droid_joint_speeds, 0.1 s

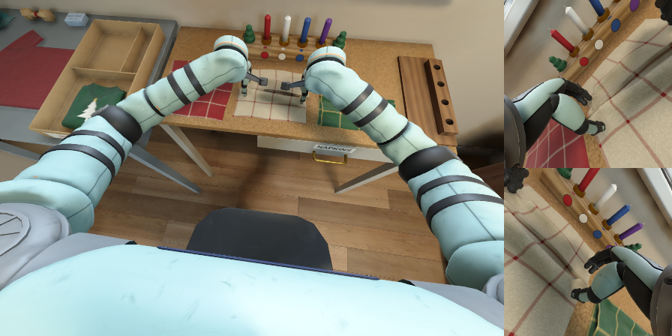R joints 57 30 -42 95 53 -104 91, 592 -92 785, 0 0 -100, 100 -6 0, 45, tips 13 11 104, 18 68 105, 3 68 105. L joints 61 33 -47 93 55 -96 87, 604 96 785, 0 0 -100, -100 0 0, 46, tips 13 -10 105, 18 -68 105, 3 -68 105. Torso joints 173. Base. Head 7 59. Camera 167 9 1259, 31 6 -95, 12 -99 -3

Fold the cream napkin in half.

[0.01, -0.04, 0.01, 0.05, 0.03, -0.11, 0.07, 0.44, -0.001, 0.006, 0.010, 0.000, -0.004, 0.010, 0.000, 0.000, 0.000, -0.04, 0.02, 0.02, 0.16, 0.04, -0.14, 0.11, 0.44, 0.000, 0.000, 0.000, 0.000, 0.000, 0.000, 0.000, 0.000, 0.000, 0.000, 0.000, 0.000, 0.00, 0.00, 0.00]
